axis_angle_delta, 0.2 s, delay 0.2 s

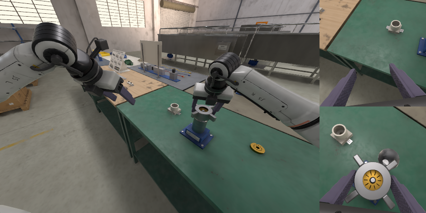R 616 -36 175, 43 2 -90, 4 -100 0, 82. L 468 300 256, 59 0 -81, 0 -100 0, 81. Camera 154 29 488, 78 27 -57, 32 -95 0

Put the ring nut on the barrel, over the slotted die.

right position: -0.3 0.0 -0.2; rotation: -0.01 0.02 -1.00 17.8; gripper: 7.2
left position: 0.0 0.0 0.0
